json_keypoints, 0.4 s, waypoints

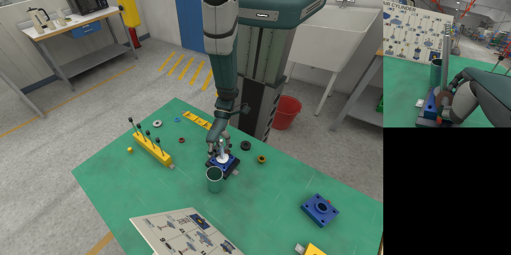R 427 172 65, 11 47 -87, 98 -21 1, 8, tips 17 31 105, 18 62 106, 6 45 65. Base. Camera 751 415 645, -43 -54 -72, -70 70 -11
{"arm": {"points": [414.2, 115.5, 169.6, 413.8, 175.0, 64.5, 440.9, 169.2, 64.8], "thumb": [17.1, 30.5, 105.2], "index": [18.1, 61.5, 106.0], "middle": [6.3, 44.8, 64.6]}, "base": [0.0, 0.0, 0.000]}

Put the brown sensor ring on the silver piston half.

{"arm": {"points": [414.2, 115.4, 169.7, 416.3, 174.4, 64.6, 438.0, 169.8, 64.8], "thumb": [17.7, 34.8, 104.4], "index": [18.2, 57.9, 105.9], "middle": [6.3, 45.1, 63.5]}, "base": [-0.1, 0.0, 0.000]}
